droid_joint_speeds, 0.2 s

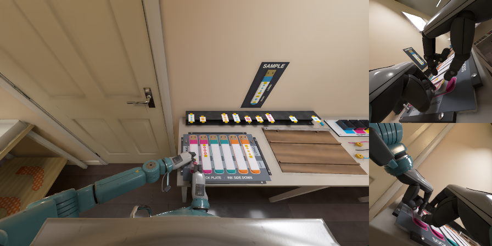R joints 0 18 -74 94 92 78 -71, 317 -51 40, 77 0 -64, 64 -12 76, 5, tips 15 32 125, 16 61 126, 6 43 74. L joints 22 27 -69 90 -42 1 71, 370 -44 17, 30 -52 -80, -40 69 -60, 0, tips 21 -44 80, 17 -50 125, 6 -44 75. Torso joints 424. Base. Head 0 50. Camera 110 0 627, 64 0 -77, 0 -100 0

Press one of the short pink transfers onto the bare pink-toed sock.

[-0.06, 0.01, -0.03, 0.02, -0.06, 0.04, 0.00, 0.95, 0.000, 0.000, 0.000, 0.000, 0.000, 0.000, 0.000, 0.000, 0.000, 0.00, 0.00, 0.00, -0.01, 0.00, 0.01, 0.00, 1.00, 0.000, 0.000, 0.000, 0.006, 0.009, -0.001, 0.000, 0.000, 0.000, 0.000, 0.000, 0.000, 0.00, 0.00, 0.00]
